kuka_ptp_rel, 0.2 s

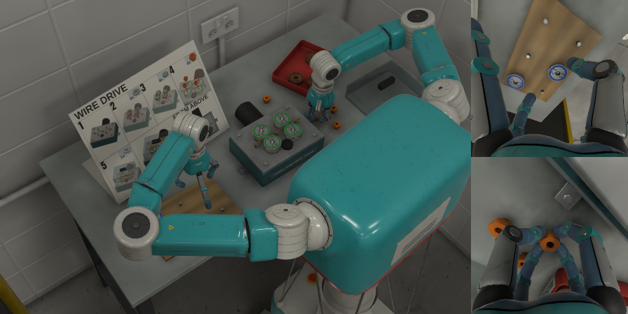R joints 69 58 -73 120 -100 83 -94, 385 -207 26, 0 0 -100, 98 -18 0, 21, tips 0 -16 123, 17 0 123, 0 18 123, -18 0 122. L joints 73 74 -58 125 -83 93 -42, 378 272 149, 1 0 -100, -33 -94 0, 60, tips 0 36 123, 90 0 114, 0 -37 123, -96 0 109. Torso joints 408. Base. Camera -376 769 1453, 46 -38 -80, -66 -75 -1

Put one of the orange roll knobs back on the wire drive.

R: PTP_REL {A1 3.84, A2 0.97, A3 2.38, A4 0.93, A5 5.13, A6 2.79, A7 -7.17}
R: GRIP(5.2)
R: SET_thumb({thumb_x 0.0, thumb_y 4.5, thumb_z -2.7})
R: SET_index({index_x -5.7, index_y 0.0, index_z -4.7})
R: SET_middle({middle_x 0.0, middle_y -5.6, middle_z -5.6})
R: SET_ring({ring_x 6.6, ring_y 0.0, ring_z -4.7})
L: PTP_REL {A1 0.00, A2 -0.05, A3 -0.03, A4 -0.08, A5 -0.02, A6 0.01, A7 -0.03}
